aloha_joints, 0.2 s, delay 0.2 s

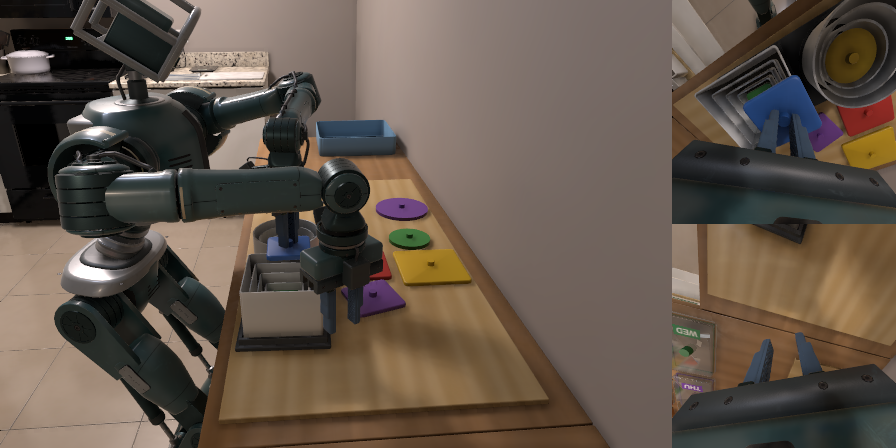R joints 119 58 -119 81 -75 89 -111, 502 -400 185, 0 0 -100, 76 65 0, 32. L joints 107 -9 -95 81 108 -86 57, 366 -139 180, 0 1 -100, 52 86 0, 16. Torso joints 323. Base. Camera 570 -1016 625, -11 90 -42, 99 12 0
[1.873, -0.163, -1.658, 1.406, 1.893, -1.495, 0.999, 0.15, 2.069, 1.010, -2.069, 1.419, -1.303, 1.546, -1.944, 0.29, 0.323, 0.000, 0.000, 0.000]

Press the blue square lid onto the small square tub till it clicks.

[1.862, -0.311, -1.666, 1.238, 1.890, -1.490, 0.942, 0.07, 2.071, 1.010, -2.069, 1.422, -1.304, 1.546, -1.941, 0.29, 0.323, 0.000, 0.000, 0.000]
